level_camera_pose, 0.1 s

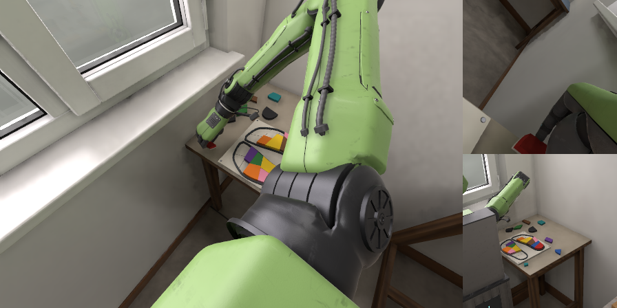R -81 523 408, -22 95 21, -69 0 -72, 10, tips 16 30 125, 15 65 125, 7 44 71, -10 40 63. Base. Head -49 56. Camera 582, 0 82 57, 100 0 0
R480631352478595521431500428010t500500500i500500500m500500500r500500500 B500500500 E500500

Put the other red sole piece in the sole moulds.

R480624352478595521431500428000t500504499i500496499m500500501
